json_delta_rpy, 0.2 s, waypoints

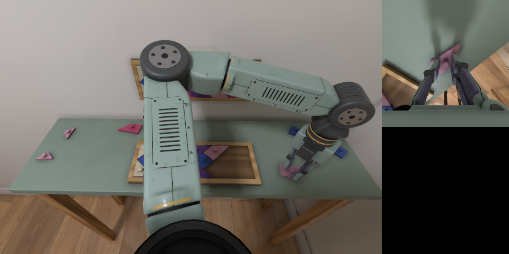R 520 -295 29, 0 0 -100, -73 -68 0, 25. Base. Camera 235 2 510, 67 2 -74, 3 -100 0

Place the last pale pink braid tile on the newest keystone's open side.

{"arm": {"position": {"x": 0.0, "y": 0.0, "z": -2.0}}}
